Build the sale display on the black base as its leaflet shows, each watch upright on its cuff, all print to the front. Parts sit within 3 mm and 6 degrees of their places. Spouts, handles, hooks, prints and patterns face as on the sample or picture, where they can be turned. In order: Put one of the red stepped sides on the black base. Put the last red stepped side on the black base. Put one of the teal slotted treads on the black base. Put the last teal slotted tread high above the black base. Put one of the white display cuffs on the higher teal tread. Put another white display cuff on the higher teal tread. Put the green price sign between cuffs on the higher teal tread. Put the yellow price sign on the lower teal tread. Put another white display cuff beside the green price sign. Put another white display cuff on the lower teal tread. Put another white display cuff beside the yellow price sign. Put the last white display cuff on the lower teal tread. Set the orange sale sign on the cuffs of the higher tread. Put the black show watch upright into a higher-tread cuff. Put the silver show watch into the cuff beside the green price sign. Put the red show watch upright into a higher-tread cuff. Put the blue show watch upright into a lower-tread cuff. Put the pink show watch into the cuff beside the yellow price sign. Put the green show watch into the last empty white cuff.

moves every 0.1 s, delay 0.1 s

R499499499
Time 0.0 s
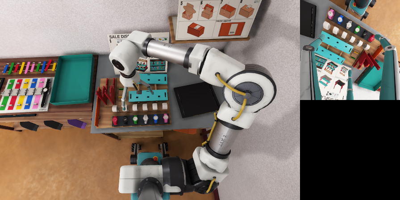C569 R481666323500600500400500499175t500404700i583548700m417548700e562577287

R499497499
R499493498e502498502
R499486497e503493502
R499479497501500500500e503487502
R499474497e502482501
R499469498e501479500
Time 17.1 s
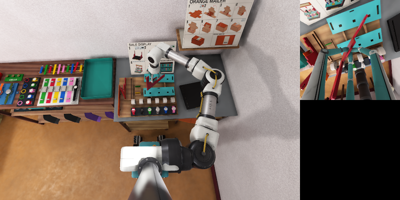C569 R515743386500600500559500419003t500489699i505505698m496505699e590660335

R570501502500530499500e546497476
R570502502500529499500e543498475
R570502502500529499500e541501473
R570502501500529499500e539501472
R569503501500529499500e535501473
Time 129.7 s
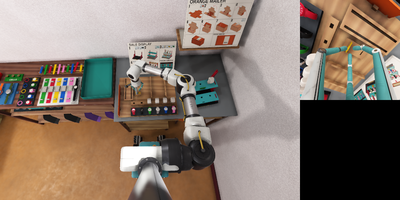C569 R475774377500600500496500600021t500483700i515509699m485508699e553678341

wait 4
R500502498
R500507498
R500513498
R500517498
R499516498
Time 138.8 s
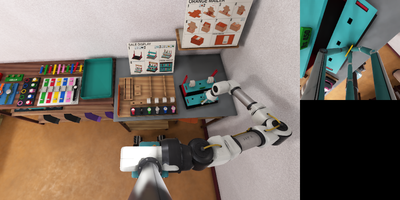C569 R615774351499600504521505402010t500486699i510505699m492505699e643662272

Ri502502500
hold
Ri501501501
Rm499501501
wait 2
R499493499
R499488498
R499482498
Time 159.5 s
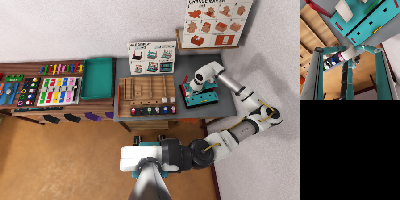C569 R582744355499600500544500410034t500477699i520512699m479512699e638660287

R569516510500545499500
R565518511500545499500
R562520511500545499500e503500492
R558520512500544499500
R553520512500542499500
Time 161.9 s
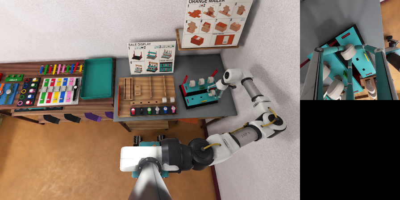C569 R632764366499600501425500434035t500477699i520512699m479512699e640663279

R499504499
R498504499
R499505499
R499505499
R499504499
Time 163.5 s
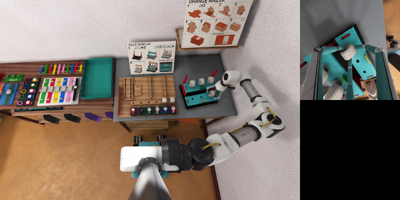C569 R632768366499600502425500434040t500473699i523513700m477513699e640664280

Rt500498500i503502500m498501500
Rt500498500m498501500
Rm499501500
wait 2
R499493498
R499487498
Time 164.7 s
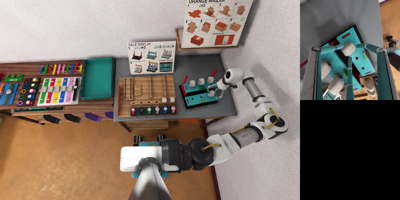C569 R632759366499600502427500432052t500467699i529516700m472516699e641662278

R478474496500477500500m499500500
R468470496500469499500
R461470496500463499500
R456471496500460499500
R453474495500459499500e498493508
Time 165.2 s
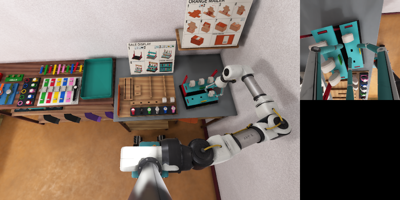C569 R623749365499600502454501411053t500467699i529516700m471516699e641660277

R450480495500459499500
R448484495500459499500
R445491494500459500500
R443495494500459500500
R442502494500459500500
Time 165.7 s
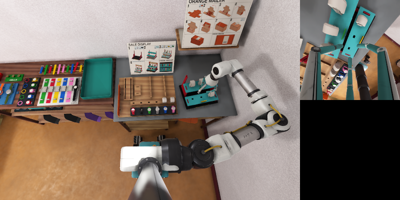C569 R599741363499600502520502402053t500467699i529516700m471516699e639658283

R441507495500459500500
R441511495499459499500
R441514494500459499500
R443517494500459500500
R445519493500459500500e481509529
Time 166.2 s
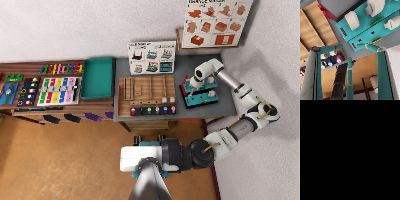C569 R577745361500600501569501428053t500467699i529516700m471516699e634661294

R447520494500459500500e480508529
R449520494500459500500e478509529
R451519494500459500500e477510528
R453518494500459500500
R455516494500459500500
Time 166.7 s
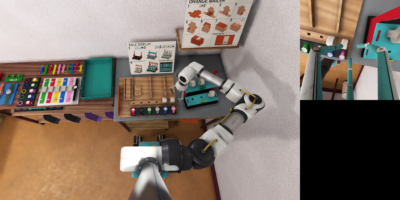C569 R555754359500600500598500481053t500467699i529516700m471516699e625665307

R457515494500459500500
R462513495500462500500
R467511495500467500500
R476508496500475500500
R484506497500483500500
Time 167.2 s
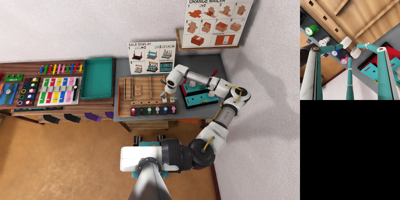C569 R538760357500600500592500539053t500467699i529516700m471516699e615669318

R491506498500490500500
R496507499
R498506499
hold
hold
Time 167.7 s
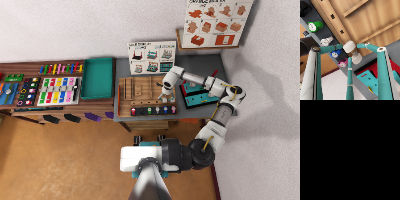C569 R534764356500600500585500553053t500467699i529516700m471516699e612671320

hold
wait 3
R499504499
R500511498
R500521498
R499526499
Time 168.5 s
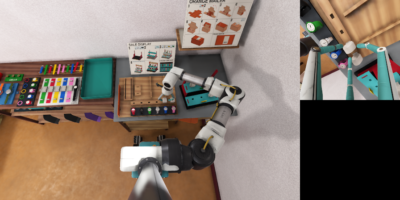C569 R534768356500600500585500553053t500467699i529516700m471516699e611673320

R499525499
R499518499
R499509499
hold
R499500499
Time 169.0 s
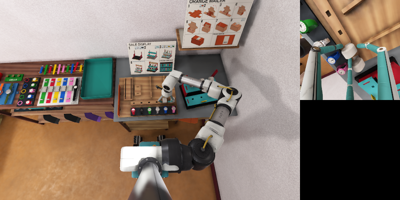C569 R534775356500600500585500553053t500467699i529516700m471516699e610676320

Rt500502500i497499500m502499500
Rt500508500i492496500m507496500
Rt500511500i489494500m510494500
Rt500511500i490494500m510494500
R499499499t500501500i498499499m502499500
Rt500504498i493496497m506496497
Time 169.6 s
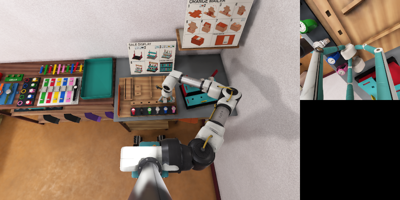C569 R534775356500600500585500553036t500476700i521512700m479512700e610676320

Rt500508497i488493495m512493495
Rt500510497i487492496m513493496
Ri488493496
hold
hold
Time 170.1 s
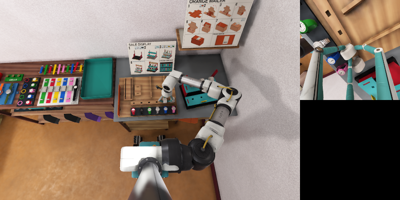C569 R534775356500600500585500553034t500476699i520511699m480512699e610676320

R499493499
R499488499
R499482499m511492496e505490499
R499480499500502500500e505489499
R500479497500506500500e506489498
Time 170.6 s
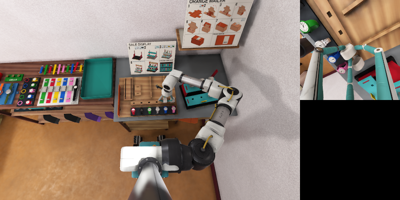C569 R534772356500600500585500553034t500476699i520511699m479512699e611675320

R500478495500512500500
R503475492500522500500
R507471490500531500500
R513469488501538500500
R518469487501541500500
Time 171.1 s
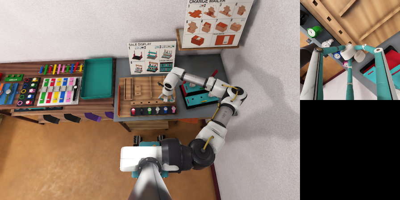C569 R536761354500600500596500527034t500476699i519511699m479512699e616669317

R524472488501543500500
R529476490500544501500
R534481493500545501500
R539485494500545501500e529490466
R544490496500544501500e527491464
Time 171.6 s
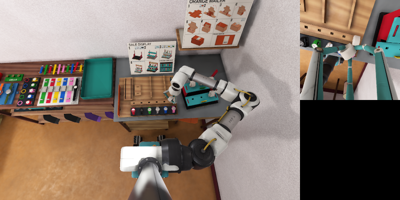C569 R547751350499600502593501463034t500476699i519511699m479512699e627666306

R547493498500544500500e527492462
R551498501500544500500e526494460
R553501503501544501500e523494460
R554504505501544501500i490493497m512492496
R555506506501544501500
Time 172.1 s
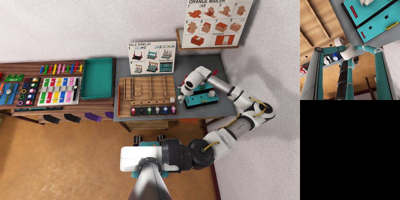C569 R569750351499600503551503414034t500476699i519511699m479512699e637663290

R555509508500544501500
R554511510500544501500
R553512511501544501500
R551512512501544501500
R549512512501544502500
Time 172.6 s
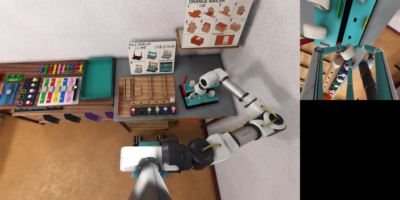C569 R590754354499600503493503400034t500476699i520511699m479512699e640662280

R546512512501543502500
R540512511501539502500
R532510510501534501500
R522508507501525501500
R514506505500517500500
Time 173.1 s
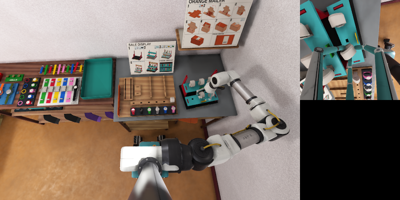C569 R609760360498600505437503423034t500476699i520511699m479512699e641663276

R507507502500509500500
R502507501
R499506499
hold
hold
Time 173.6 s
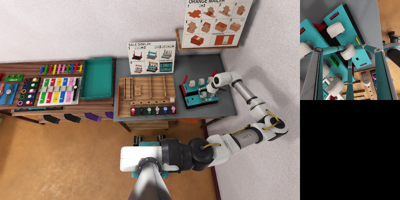C569 R613763361498600505425502434034t500476699i520511699m479512699e641664276

Ri490494497m511491496
R499498499
hold
hold
hold
hold
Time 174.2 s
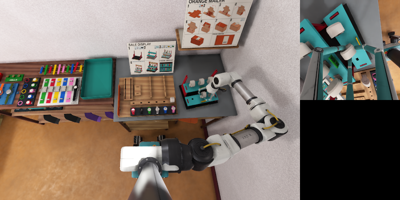C569 R613764361499600505425503433034t500476699i519511699m479511699e641664276

R499500499
R499501499501500500500
R498502499
R498503499
R498504499
R499505499
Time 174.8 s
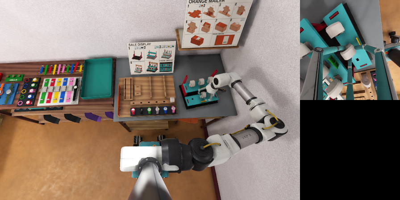C569 R613765361499600506425503433034t500476699i519511699m479511699e641664277

R499506499
R499506499
hold
R499501499
hold
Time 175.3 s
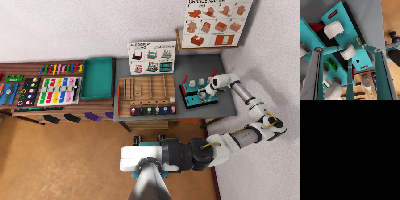C569 R613768362499600506425503433034t500476699i520511699m479511699e641665277

hold
hold
Rt500505499i495497499m506496498
Rt500499500i500500501m500500501
Ri501500500m499500500
Rt500498500i501501500m499500500
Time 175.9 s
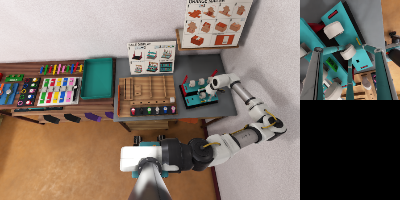C569 R613768361499600506425503434039t500473699i521513699m477513699e641665277

Rt500498500i502501499m498501499
Rt500497500i502501500m498501500
Ri502501500m497501500
Ri503502500m498501500
Rt500499500i503502500m498501500
Rm499501500
Rt500499501
Ri501500501
hold
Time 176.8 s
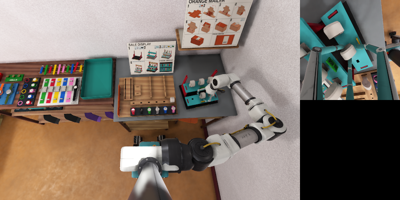C569 R613768361499600506425503433047t500470700i526515700m474514699e641665277

hold
R499493498
R499486498
R499478497
R499474497500499500500t500497500i502501500m498502501
R497475497500494500500m497502501
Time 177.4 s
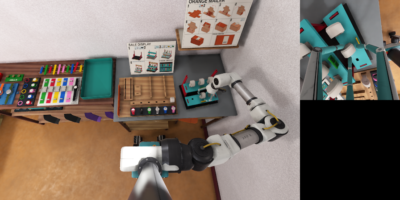C569 R613763361499600506425503434047t500470700i526515700m474515699e641664276

R494478497500487499500
R491480496500476498500i501501500e501494499
R487480495500467498500e501493499
R485480494500460498500
R484480494499458497500
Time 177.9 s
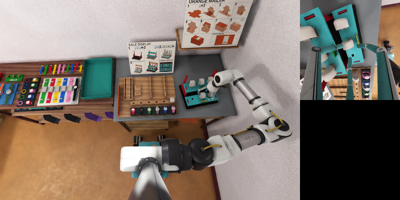C569 R610754360498600506448504414053t500467700i528516700m471516700e642661274

R484481494499457497500
R483483494499457497500
R483484494500456498500
R482485494500456498500
R480487495500457498500
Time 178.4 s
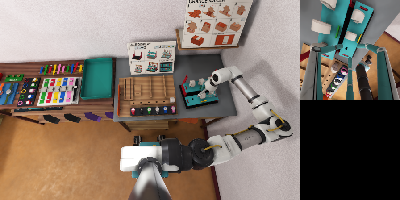C569 R604747357499600504511505401053t500467700i528516700m471516700e642660275

R477490495499457498500
R473494496499457498500
R469497496499457498500e496499513
R464503497499457499500
R458508499499457499500
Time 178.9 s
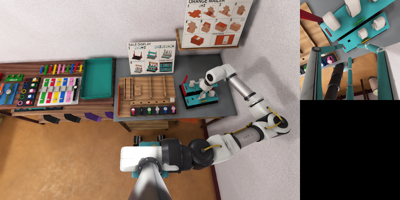C569 R593744356500600503569502427053t500467700i528516700m471516700e641660279

R454513500499457499500
R450516501499457499500
R449519501500457499500
R448520501500457499500
R448521501500457500500
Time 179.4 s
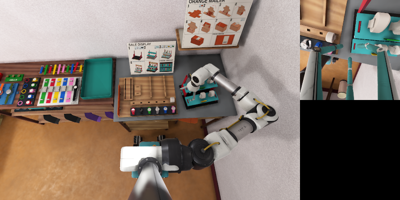C569 R571752357500600501600500490053t500467700i528516700m471516700e634664294

R449520501499457500500e477510534
R454518502499460500500
R460516502500464500500
R470513501500473500500
R479511499500481500500
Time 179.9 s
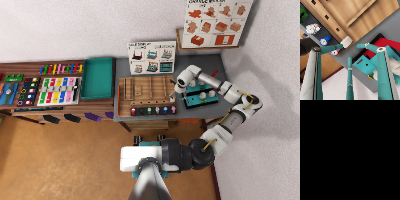C569 R554760357500600500591500542053t500467700i528516700m471516700e626668306

R488509499500489500500
R495509499
R498506499
hold
hold
